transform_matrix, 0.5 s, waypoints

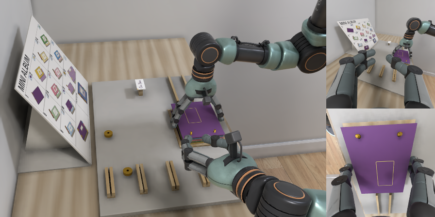R 375 -284 847, 0 -1 -100, 100 0 0, 126, tips 0 -74 146, 12 73 147, -12 72 148. L 474 40 1045, 28 -94 -20, -96 -29 0, 23, tips 0 21 145, 12 -20 146, -12 -19 146. Base. Camera 669 601 1554, -17 -79 -59, -98 18 3
right matrix: -0.001 1.000 0.003 0.375 1.000 0.001 -0.008 -0.284 -0.008 0.003 -1.000 0.847; gripper: 0.126; thumb: 0.000 -0.074 0.146; index: 0.012 0.073 0.147; middle: -0.012 0.072 0.148
left matrix: 0.059 -0.958 0.282 0.474 -0.189 -0.288 -0.939 0.040 0.980 0.002 -0.198 1.045; gripper: 0.023; thumb: 0.000 0.021 0.145; index: 0.012 -0.020 0.146; middle: -0.012 -0.019 0.146
base: 0.000 0.000 0.000

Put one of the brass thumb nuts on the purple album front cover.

right matrix: -0.001 1.000 0.004 0.374 1.000 0.001 -0.007 -0.284 -0.007 0.004 -1.000 0.885; thumb: 0.000 -0.075 0.146; middle: -0.012 0.074 0.147
